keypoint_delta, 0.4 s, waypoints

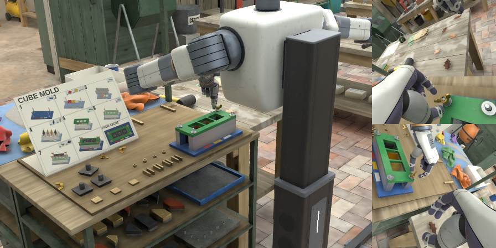R 274 658 1899, 0 100 0, -99 0 10, 35, tips 15 22 125, 24 71 125, 6 72 125, -10 40 66, -22 39 60. L 89 736 1824, 5 100 4, -19 5 -98, 13, tips 15 -28 124, 15 -67 125, 6 -44 70, -10 -40 63, -22 -39 56. Base. Camera 861, -2 41 91, 100 4 0

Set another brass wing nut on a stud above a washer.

R500500500504500499495500500t500500500i500500500r500500500l500500500 L486490493503499504498500495t500500500i500502500m500500502r500500503l500500503 B500500500
